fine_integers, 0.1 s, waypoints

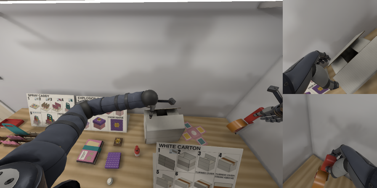R 666 -550 1118, 38 17 -91, 41 -91 0, 16, tips 12 31 124, 21 61 125, 4 63 126, -12 52 120, -27 57 109. L 535 71 1104, 0 0 -100, -99 -16 1, 80, tips 15 0 124, 21 -94 125, 4 -94 125, -12 -95 121, -28 -95 107. Base. Camera 133 22 1564, 75 21 -63, 27 -96 0
66649,-55040,111801,-29200,-6184,-6375,1591,1222,3122,12385,2130,6106,12542,430,6320,12580,-1222,5244,11976,-2705,5714,10857,53491,7127,110435,23925,-20292,-42,7955,1484,21,12426,2107,-9425,12550,435,-9442,12507,-1203,-9489,12131,-2765,-9470,10715,0,0,0

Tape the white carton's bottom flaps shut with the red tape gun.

66413,-53692,113476,-28744,-8341,-5676,149,2052,6701,10695,1998,4101,11718,460,4990,12043,-1221,5308,11968,-2709,5710,10858,53456,7110,110302,23762,-20471,-60,7971,1485,53,12422,2104,-9374,12536,432,-9437,12497,-1208,-9469,12133,-2790,-9587,10704,0,0,-7
